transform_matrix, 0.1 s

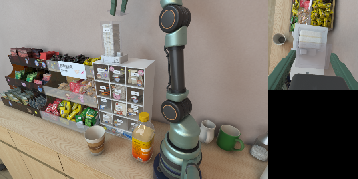R 302 -143 1439, 33 -16 -93, 0 -99 17, 71. Camera 16 375 1389, 35 -83 -43, -92 -39 0
matrix: 0.944 0.002 0.330 0.302 0.057 -0.986 -0.157 -0.143 0.326 0.167 -0.931 1.439; gripper: 0.071

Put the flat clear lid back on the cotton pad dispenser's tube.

matrix: 0.938 -0.001 0.345 0.326 0.054 -0.987 -0.150 -0.143 0.341 0.160 -0.926 1.436; gripper: 0.069
